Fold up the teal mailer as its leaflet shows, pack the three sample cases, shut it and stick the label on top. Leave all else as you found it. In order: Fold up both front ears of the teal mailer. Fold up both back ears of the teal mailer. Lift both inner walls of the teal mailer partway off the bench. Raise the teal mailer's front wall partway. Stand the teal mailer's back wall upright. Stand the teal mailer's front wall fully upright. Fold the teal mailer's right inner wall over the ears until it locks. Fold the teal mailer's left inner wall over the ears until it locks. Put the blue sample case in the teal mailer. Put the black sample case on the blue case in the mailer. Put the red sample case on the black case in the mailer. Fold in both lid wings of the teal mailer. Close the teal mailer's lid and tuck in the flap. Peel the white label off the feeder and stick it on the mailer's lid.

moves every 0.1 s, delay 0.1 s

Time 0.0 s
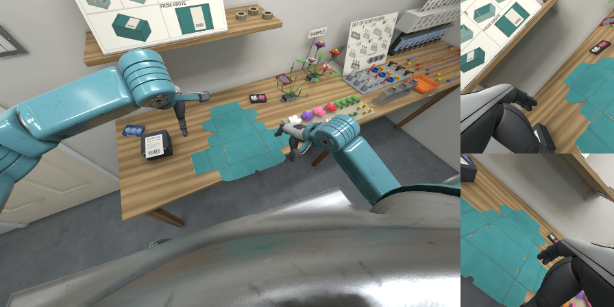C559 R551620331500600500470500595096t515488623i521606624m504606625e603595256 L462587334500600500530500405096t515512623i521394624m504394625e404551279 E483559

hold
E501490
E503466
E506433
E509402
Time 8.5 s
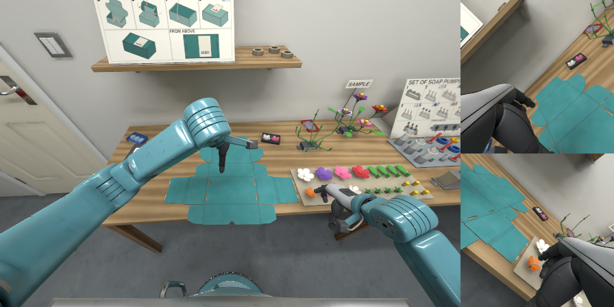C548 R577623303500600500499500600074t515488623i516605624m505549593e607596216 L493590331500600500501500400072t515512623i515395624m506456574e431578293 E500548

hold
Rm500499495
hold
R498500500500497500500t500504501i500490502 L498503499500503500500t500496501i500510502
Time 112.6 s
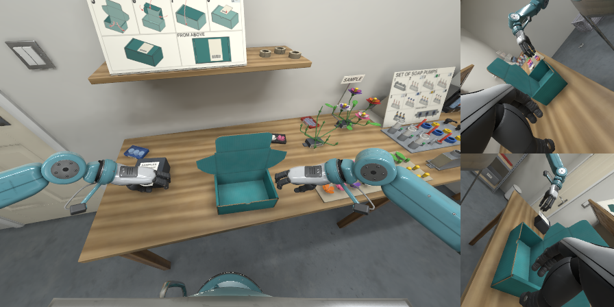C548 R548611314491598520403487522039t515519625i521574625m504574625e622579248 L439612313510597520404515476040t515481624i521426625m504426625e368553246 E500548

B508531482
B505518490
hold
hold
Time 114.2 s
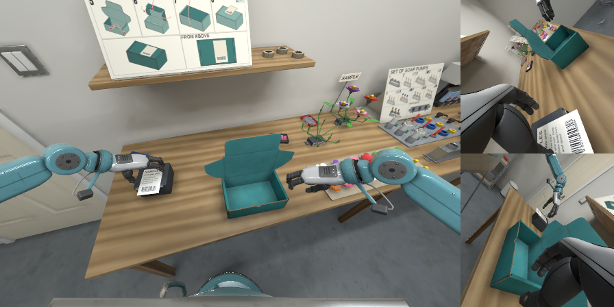C548 R559610313491598520403486521039t515519625i521574625m504574625e627572243 L423615331498598520417510445089t515505624i521400626m504401625e369555249 E500548

R520499499 L472506531500483503500
R519499499 L472506531500483503500
R519499499500499500500 L473506531500483503500
R519500499 L473506531500483504500
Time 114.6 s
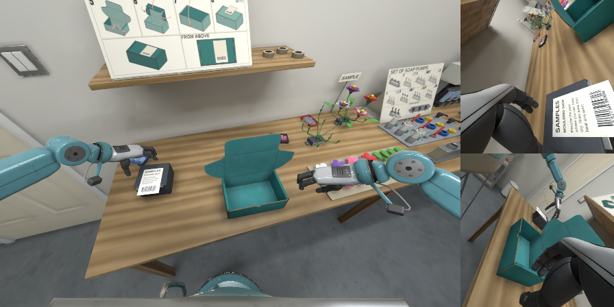C548 R567610313491598520403486521039t515519625i521574625m504574625e630566239 L411618344490598517433506426092t515507624i521400626m504400625e372558254 E500548

R518500499 L473506531500483504500
R511499499 L472506531500483503500
R504499500 L472505531500483503500
L472506531499483503500
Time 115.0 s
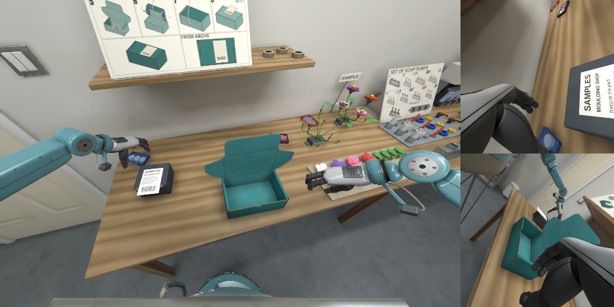C548 R572610313490598520403486521039t515519625i521574625m504574625e631563238 L399621357482598513452503412092t515507624i521400626m504400625e376562262 E500548

L473506532499483503500
L473506532500483504500
L474506529500485504500
L483504518500490503500
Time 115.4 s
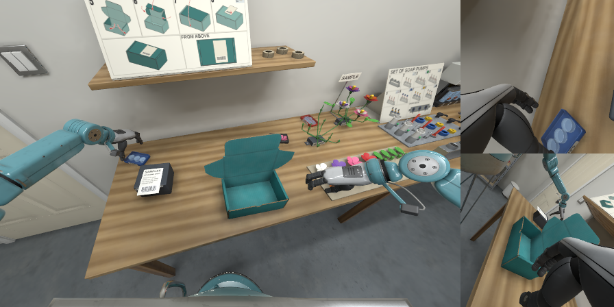C548 R572610313491598520403486521039t515519625i521574625m504574625e631563238 L387623369476597506474500403092t515507624i521400626m504400625e384565272 E500548

L494501507
hold
hold
hold
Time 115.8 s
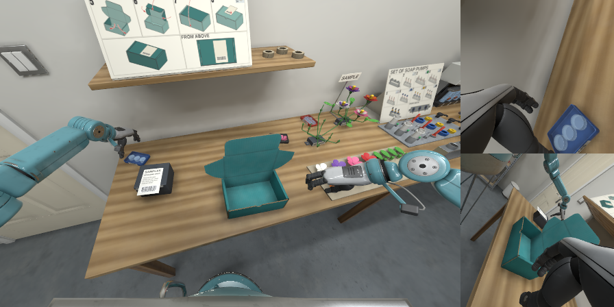C548 R572610313491598520403486521039t515519625i521574625m504574625e631563238 L386623371474597506478500402092t515507624i521400626m504400625e386565274 E500548

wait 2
R501500499
L501500499
Le498497500
hold
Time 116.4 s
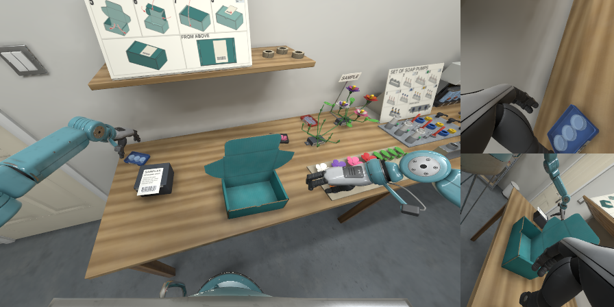C548 R572610312490598520403486521039t515519625i521574625m504574625e631563237 L386623370474596506478500402092t515507624i521400626m504400625e385565274 E500548

hold
hold
L499513501
L498526501500501500500
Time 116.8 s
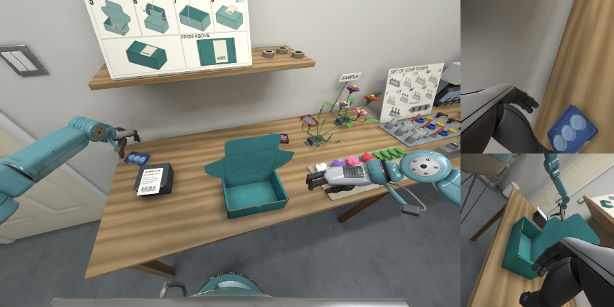C548 R572609312490598520403486521039t515519625i521574625m504574625e631563237 L386625371474596506478500402092t515507624i521400626m504400625e386565274 E500548

L499530500
L499524500
L500519500
L500516500
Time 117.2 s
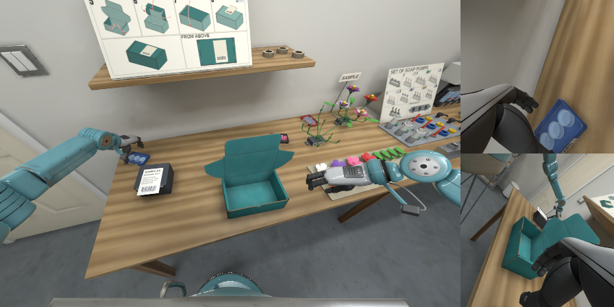C548 R572609312491598520403486521039t515519625i521574625m504574625e631563237 L385635371475597506477500403092t515507624i521400626m504400625e389569276 E500548

L500515500
L500514500
L500509500
hold
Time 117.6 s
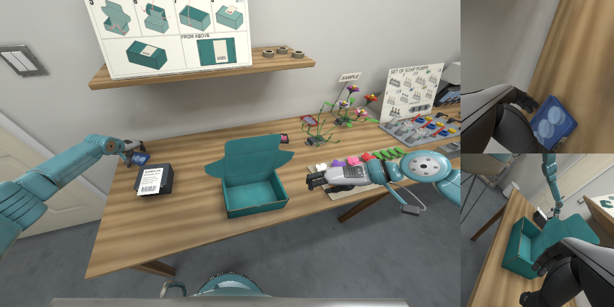C548 R572610312491598520403486521039t515519625i521574625m504574625e631563237 L385641371475597506477500403092t515507624i521400626m504400625e392572277 E500548

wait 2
Lt500494500i500505500m500506500
Lt500489500i500511500m500511500
Lt500489500i500511500m500512500
Lt500489500i500510500m500512500
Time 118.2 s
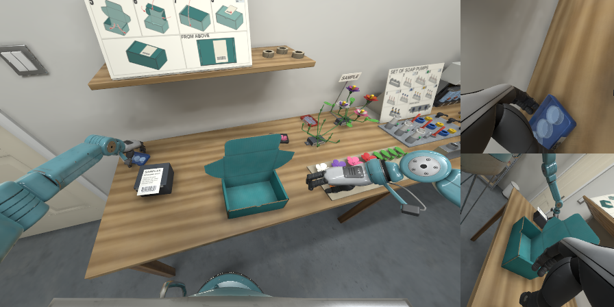C548 R572610312490598520403486521039t515519625i521574625m504574625e631563237 L385641371474597506477500403075t515499625i521408626m504408625e392572277 E500548

Lt500489500i500511500m500511500
Lt500495500i500502500m500501500
Lt501480498i500510499m500505499
Lt502463493i499520497m500510497
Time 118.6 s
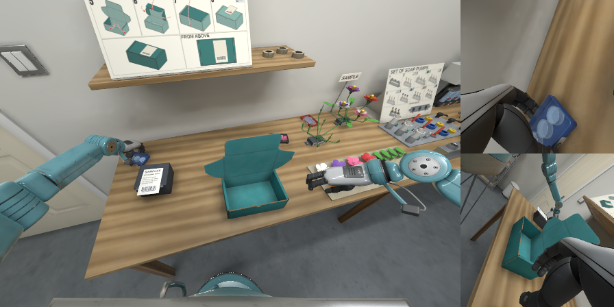C548 R572610312490598520403486521039t515519625i521574625m504574625e631563237 L385641371474597506477500403063t515493625i521415626m504415626e392572277 E500548

Lt503457490i499526496m500515497
Lt503459490
Lt504456488i500530494m501518496
hold
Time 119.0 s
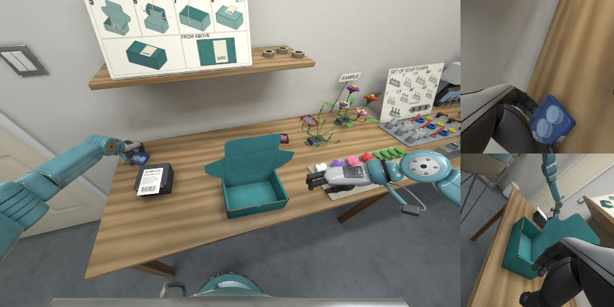C548 R572610312490598520403486521039t515519625i521574625m504574625e631563237 L385641371474597506477500403060t515490625i521415625m504415625e392572277 E500548

Lt503457488i500529494
Lt503460490i499527495m500517497
Lt502464492i499524497m500515498
L500498500t502469494i499520497m500513498
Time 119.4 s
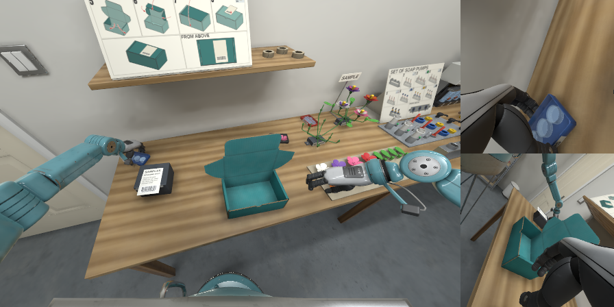C548 R572610312490598520403486521039t515519625i521574625m504574625e631563237 L385641371474597506477500403059t515490625i521416625m504416625e392572277 E500548

L500486500t501472495i499518498m500512498
L500473501t501474496i499517498m500511498
L500466500t501475496i500516498
L500466500t502471495i500519498m500512498
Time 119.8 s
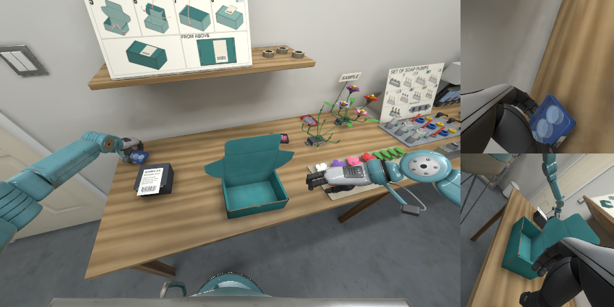C548 R572609312490598520403486521039t515519625i521574625m504574625e632563237 L385634371474596506477500403060t515491624i521416625m504415625e388568275 E500548

L500466500t502467494i500521497m500513498
L502467498500501499500t502463492i499524496m500515497e488484495
L512473484500504500500t503461491i499525496
L524479469500507500500
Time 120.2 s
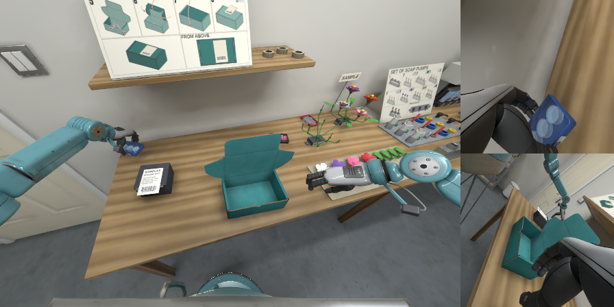C548 R572609312490598520403486521039t515519625i521574625m504574625e631563237 L387618368475596507475500403060t515491624i521416625m504416625e382562271 E500548

L530484461500509500500t502462491i500524496m501515497
L531484460499510499500t502463492
L532485461499510499500t502464493i500523497m501514498
L531484461499510499500t502466493i499522497
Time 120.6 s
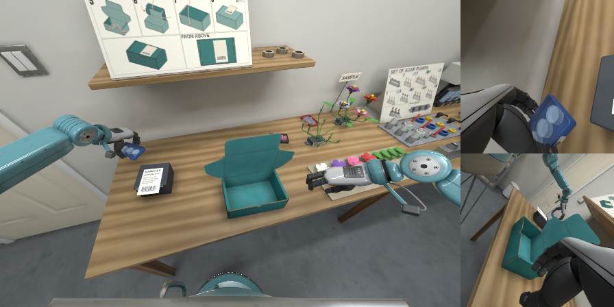C548 R572609312490598520403486521039t515519625i521574625m504574625e632563237 L398612354475596510464500407060t515491624i521416625m504416625e374558260 E500548

L531484460499510500500t502467494i499520497m500513498
L531484460499510500500t502469495
L531484461500509499500i499519498m500512498
L531484461499509499500t502470495
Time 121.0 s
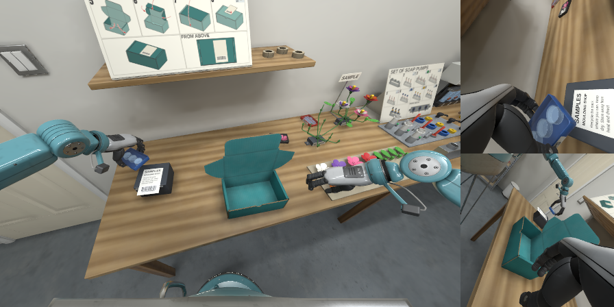C548 R572609312490598520403486521039t515519625i521574625m504574625e632563237 L411605338477596513451500413060t515491624i521416625m504416625e369552251 E500548

L532485461499510500500i499518498
L533485462499510500500t502468494i499520498m500513498
L537489466499510499500t502464493i499522497m500514498
L541495471499511499500t503463492i500524496m500515497
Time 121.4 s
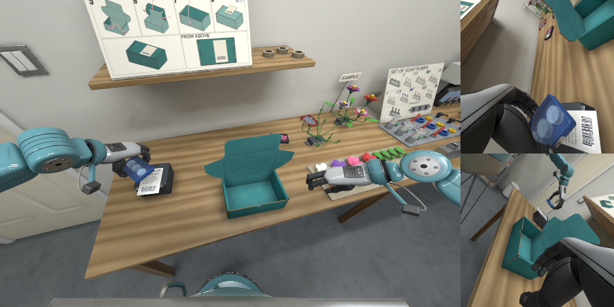C548 R572609312490598520403486521039t515519625i521574625m504574625e631563237 L425599322479596516440500420060t515491624i521416625m504416625e367549247 E500548

L546501478499511499500t503462492
L549506483498510499500t503463492i500523496e513520528
L550508486496511499500t502464492m500514497
L549508487495511500500t502464493i499522497
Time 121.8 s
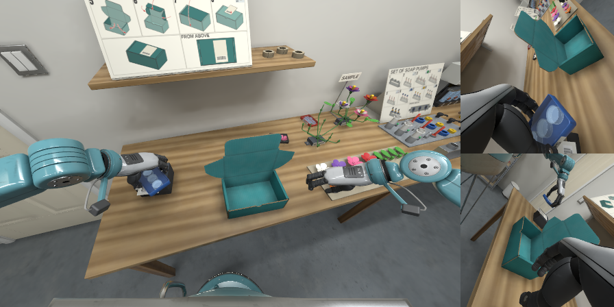C548 R572609312491598520403486521039t515519625i521574625m504574625e632563237 L444600314482597517428499430060t515491624i521417625m504416625e372557257 E500548

L549509487495511500500t502465493i499521497m500513497
L550509487497510500500
L550508487500510500500t502467494i500520498m501512498
L550508486502509500500
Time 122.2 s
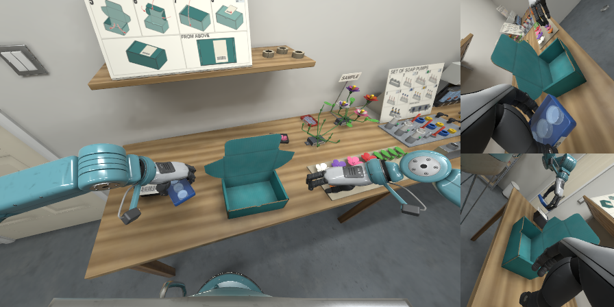C548 R572609312491598520403487521039t515519625i521574625m504574625e632563237 L465604308484598514418495442060t515491624i521417625m504416625e385568272 E500548

L549509485504508499500i500519498
L549509485506508498500i499520497
L549509486504509499500
L549509487502509499500e544515518
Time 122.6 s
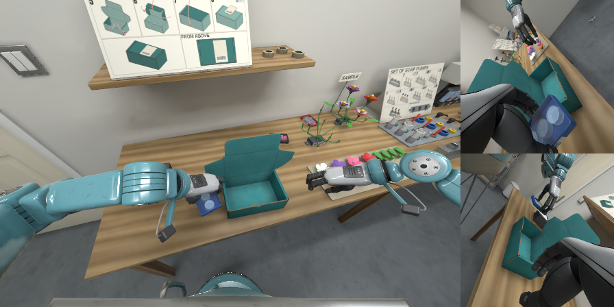C548 R572609312491598520403487521039t515519625i521574625m504574625e632563237 L486607303488597522412500453060t515491624i521416626m505416625e402578281 E500548

L550508493500510499500
L549508502500511500500
L544506516500511500500
L539505529500510499500
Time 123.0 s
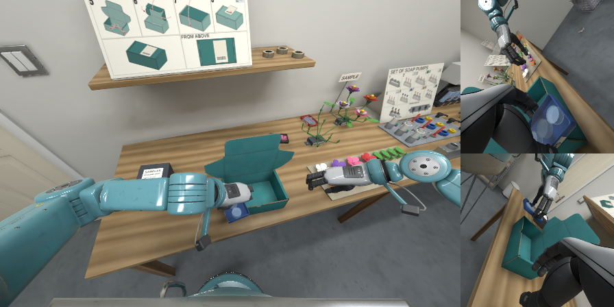C548 R572610312491598520403487521039t515519625i521574625m504574625e631563237 L507611302491597524406499466060t515491624i521417626m504416625e420581288 E500548

L535504537500510499500
L530503538500509499500
L519501525500506499500
L507500510
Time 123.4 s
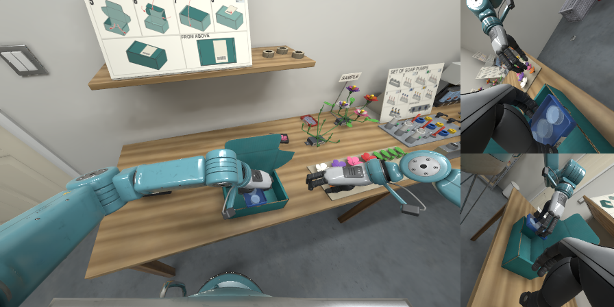C548 R572610312491598520403486521039t515519625i521574625m504574625e631563237 L520613316494597525402499479060t515491624i521417626m504416625e429577293 E500548

hold
L498499501
hold
L499504504
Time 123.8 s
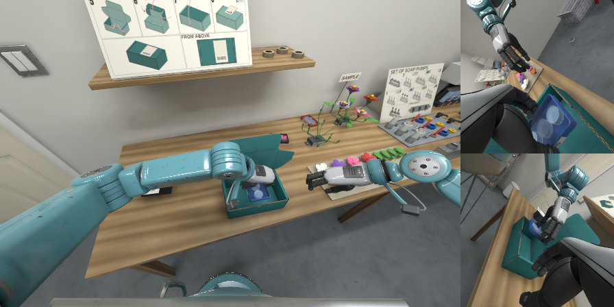C548 R572610312491598520403486521039t515519625i521574625m504574625e631563237 L521613317495597525402500480060t515491624i521417626m504416625e429577293 E500548

L499512510
L499521512
L499527509501499500500
L499530504
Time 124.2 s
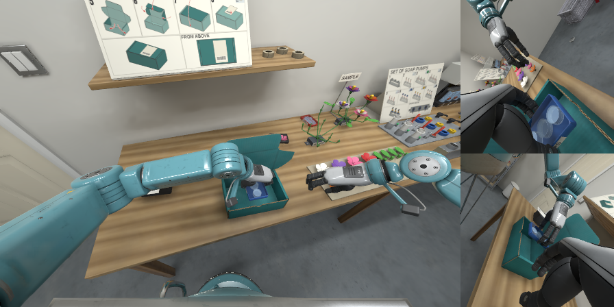C548 R572610312491598520403486521039t515519625i521574625m504574625e631563237 L521619321495597525402500480060t515491624i521417626m504416625e429580291 E500548

L500532502500500500500
L500532501
L500531500
L500525499
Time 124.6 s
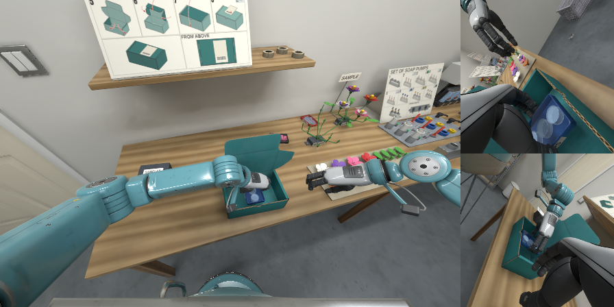C548 R572610312491598520403486521039t515519625i521574625m504574625e631563237 L521632322494597525402500479060t515491624i521417626m504416625e430585288 E500548

L500517499
L500511500e501501499
L500509500
L500507501
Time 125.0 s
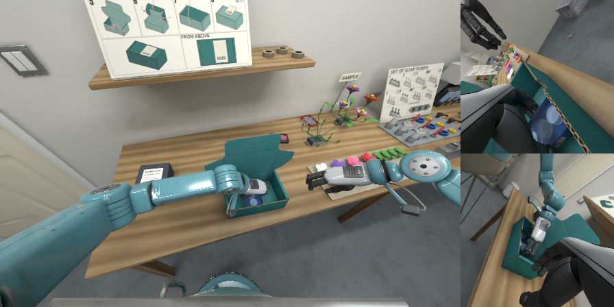C548 R572610312491598520403486521039t515519625i521574625m504574625e631563237 L521639321494597525402500479060t515491624i521417626m504416625e430586287 E500548

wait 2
Lt503467494
hold
Lt502475496i499515498m500510498
Lt501491500i500505500m500503500
Lt500501500i500499500m500499500
Lt500501500i500499500m500499500
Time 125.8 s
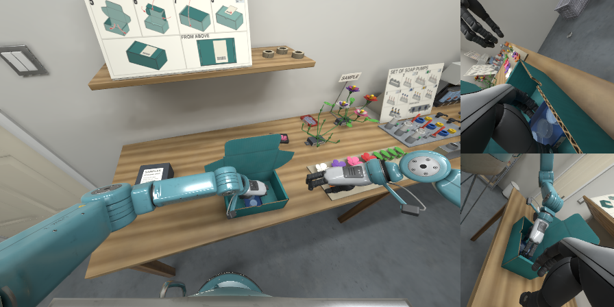C548 R572610313490598520403486521039t515519625i521574625m504574625e631563237 L521640322495597525402500479062t515492624i521416625m504416625e431587286 E500548

Lt500501500i500498500m500498500
Lt500501500i500498500m500498500
Lt500506500i500495500m500494500
Lt500510500i500490500m500490500
Li500491500m500491500
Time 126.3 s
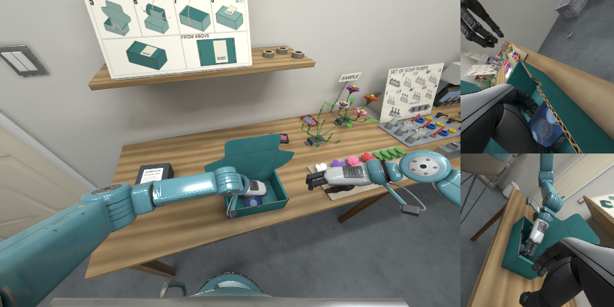C548 R572610313490598520403486521039t515519625i521574625m504574625e631563237 L521640322495597525402500479072t515497624i521411626m504410625e430587286 E500548

Lt500504500i500495500m500495500
Lm500499500
Lt500499500
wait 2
L500483499t500504500i500496500m500496500
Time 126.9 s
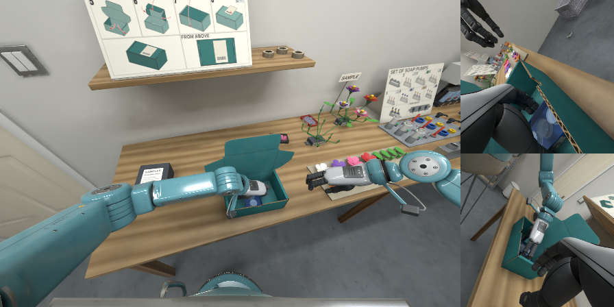C548 R572610313491598520403486521039t515519625i521574625m504574625e631563237 L521640322495597525402500479084t515503624i521404626m504404626e430587286 E500548

L500467498
L500459498
L499460497
L492461493
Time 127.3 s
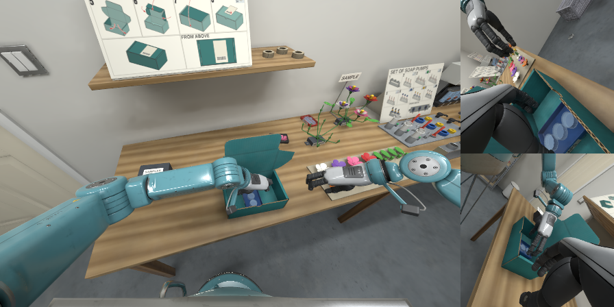C548 R572610313490598520403486521039t515519625i521574625m504574625e631563237 L521625321495597525402500479092t515507624i521399626m504400626e429582290 E500548

L483463487
L474465482
L468468480
L463470484499500500500
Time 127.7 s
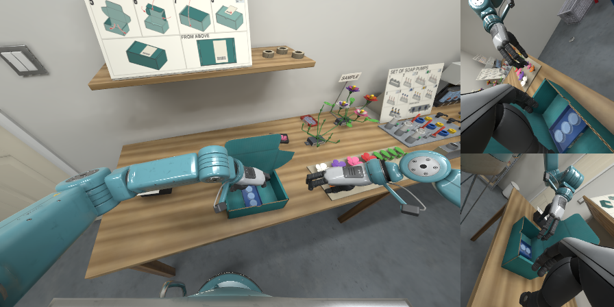C548 R572610313490598520403486521039t515519625i521574625m504574625e631563237 L511611314495597526402500479092t515507624i521400626m504400626e419577291 E500548

L460471490498500500500e462480496
L458471497497500500500
L457472502497501500500
L456473504497501500500
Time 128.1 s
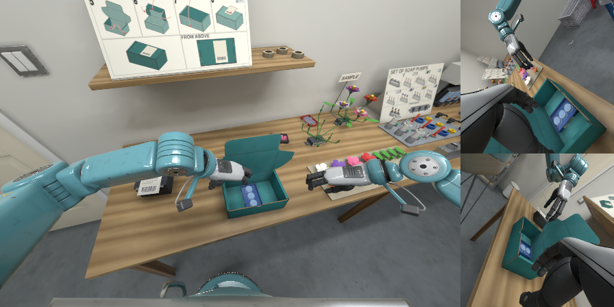C548 R572610313490598520403486521039t515519625i521574625m504574625e631563237 L494599311496597523402500480092t515507624i521400626m504400626e403568288 E500548

L456473504497501500500
L456472504497500500500
L457472504497500500500
L457472504497500500500
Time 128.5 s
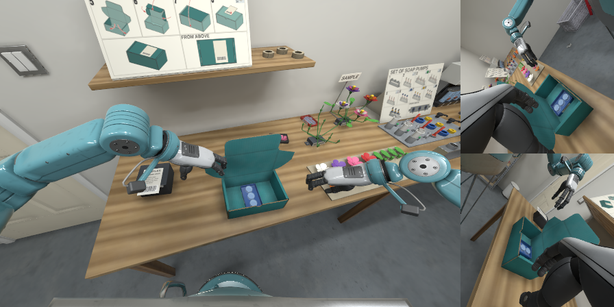C548 R572610313490598520403486521039t515519625i521574625m504574625e631563237 L476587312496598520402500480092t515507624i521400626m504400626e388559280 E500548

L456473504497501500500
L456473504497501500500
L456473504497500500500
L456473504497500500500
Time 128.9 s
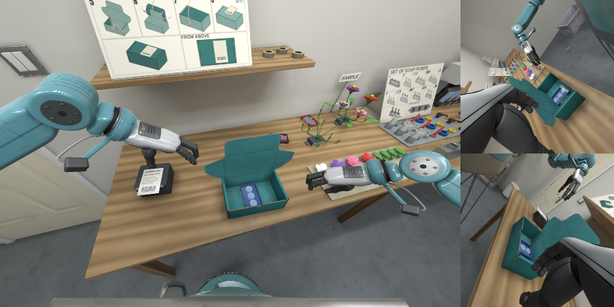C548 R572610313490598520403486521039t515519625i521574625m504574625e631563237 L457576314497599516402500482092t515507624i521400626m504400626e377551269 E500548

L460474504
L475483502498500500500
L490494501499500500500
hold
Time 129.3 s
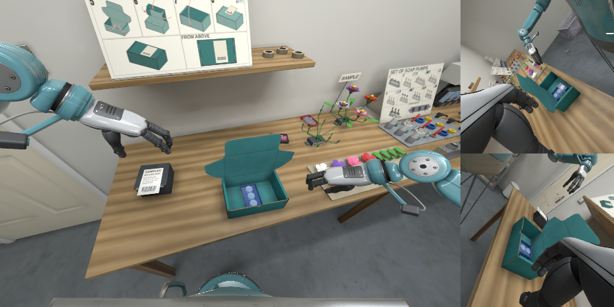C548 R572610313490598520403486521039t515519625i521574625m504574625e631563237 L446568314498599514402500482092t515507624i521400626m504400626e373547264 E500548

hold
hold
B500497503
B500488510
B501476521
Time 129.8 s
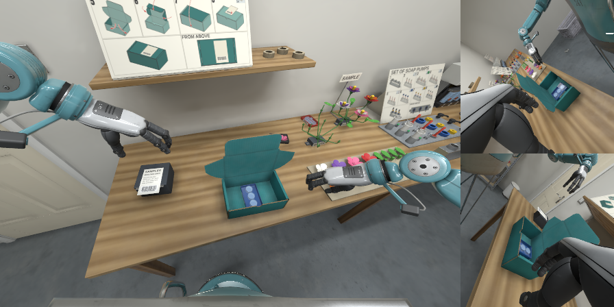C548 R572610313491598520403487521039t515519625i521574625m504574625e632563237 L446569314498599514402500482092t515507624i521400626m504400626e374547264 E500548

B503464532
B504454542
B505446549
B505441554
